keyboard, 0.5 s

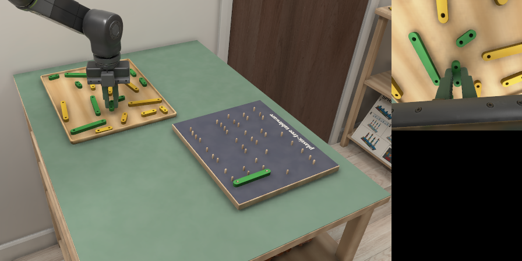R -216 623 972, -1 100 0, 99 1 11, 13. Base. Camera 654, 2 59 81, 100 -3 0

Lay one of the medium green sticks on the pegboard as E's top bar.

> d48 r35 s43 q3 x13
